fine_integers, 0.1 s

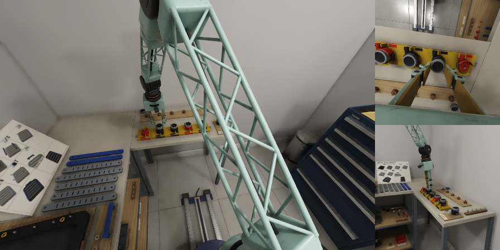R 844 263 96, 14 0 -99, 1 100 0, 48. Base. Camera 62 196 780, 72 -13 -68, -17 -99 0
84360,26330,9564,90,30057,0,4841,0,0,0

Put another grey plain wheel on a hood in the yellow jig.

84360,26330,9164,89,30043,7,3879,2,-1,0
